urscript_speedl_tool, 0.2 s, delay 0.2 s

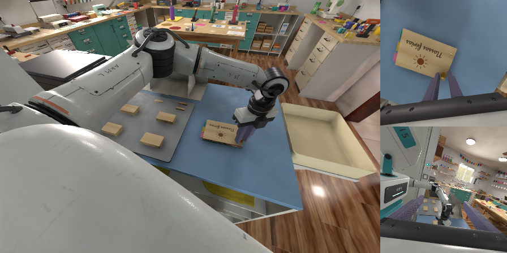R 386 23 92, -82 7 57, 55 -16 82, 128. L 215 438 302, 0 100 0, 97 0 24, 25. Base. Head 34 50. Camera 474, 0 76 65, 100 0 0

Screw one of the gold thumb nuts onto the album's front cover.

speedl(in_tool([0.000, 0.000, 0.000, 0.00, 0.00, 0.00]), a=5) # right
rq_move(0) # right
speedl(in_tool([0.000, 0.000, 0.000, 0.00, 0.00, 0.00]), a=5) # left
rq_move(235) # left
set_base([0.000, 0.000, 0.00])
set_head([0.00, 0.00])
